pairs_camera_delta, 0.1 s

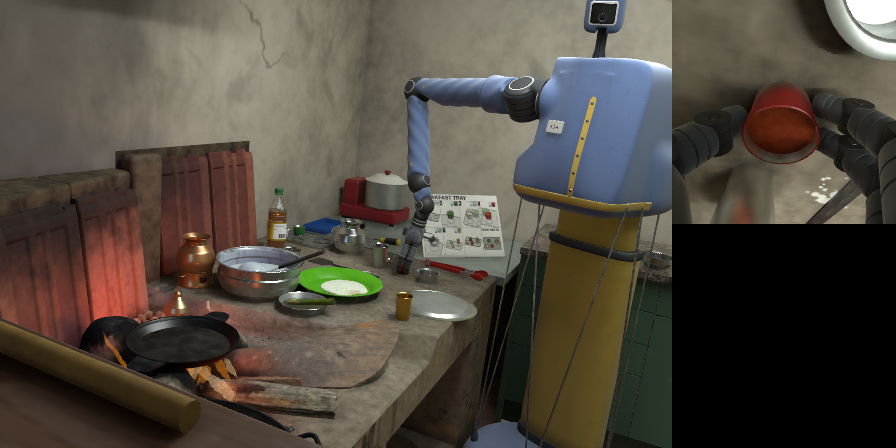R 279 169 2467, -28 92 27, -24 21 -95, 50, tips 0 -40 177, 15 31 178, -15 34 178. Base. Camera 748, 8 -97 -23

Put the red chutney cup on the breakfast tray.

position x=+0 y=+0 z=+0 grip=-18 thumb thumb_x=+0 thumb_y=+11 thumb_z=-2 index index_x=+0 index_y=-6 index_z=-2 middle middle_x=+0 middle_y=-8 middle_z=-2 | base forward=+0 left=+0 turn_left=+0.0
